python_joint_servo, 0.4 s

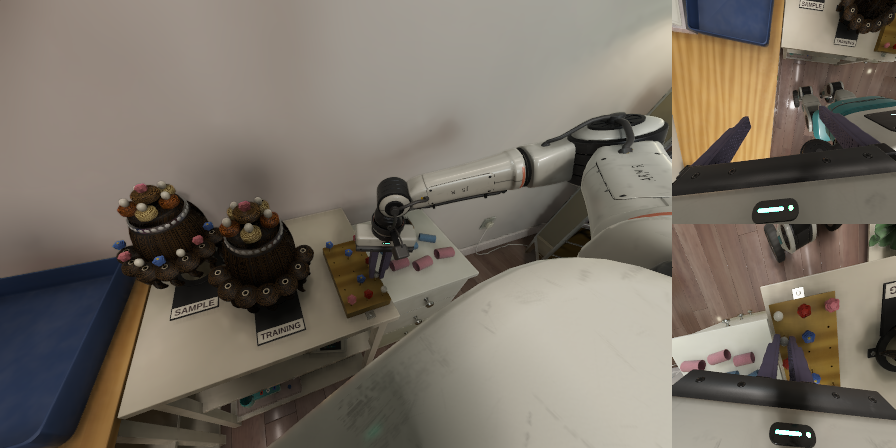R joints 90 71 -115 118 -103 68 -95, 362 -329 66, 0 0 -100, 58 81 0, 15. L joints 27 138 17 115 -26 106 -150, 208 309 512, 0 0 -100, 0 -100 0, 128. Torso joints 367. Base. Head -34 45. Camera 137 -45 598, 59 -39 -71, -56 -83 0
right.servo_j([1.570, 1.235, -2.015, 2.061, -1.790, 1.182, -1.653])
right.gripper.move(0.015)
left.servo_j([0.479, 2.410, 0.304, 2.004, -0.462, 1.857, -2.615])
left.gripper.move(0.128)
torso.move(0.367)
base.move(0.000, 0.000, 0.000)
head.move(-0.593, 0.787)

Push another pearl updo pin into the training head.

right.servo_j([1.589, 1.247, -2.001, 2.076, -1.773, 1.209, -1.658])
right.gripper.move(0.000)
